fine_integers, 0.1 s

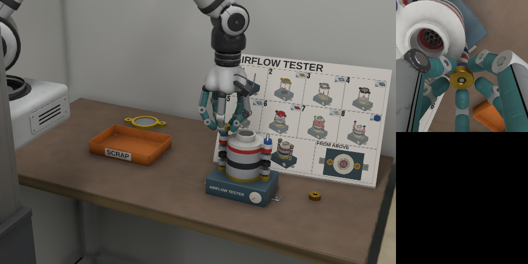R 389 -379 167, 0 0 -100, 15 99 0, 32, tips 0 -24 146, 23 -7 146, 14 20 146, -14 20 146, -23 -8 146. Camera -783 -767 690, 85 33 -40, 37 -93 2
38919,-37918,16672,-2430,-31283,-67,3247,0,-2387,14603,2320,-747,14636,1450,1970,14623,-1410,1989,14621,-2300,-771,14624

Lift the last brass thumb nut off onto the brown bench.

39007,-38002,16685,-9539,-29901,-15,3219,0,-2338,14590,2355,-738,14689,1471,1998,14586,-1418,1978,14614,-2320,-791,14621
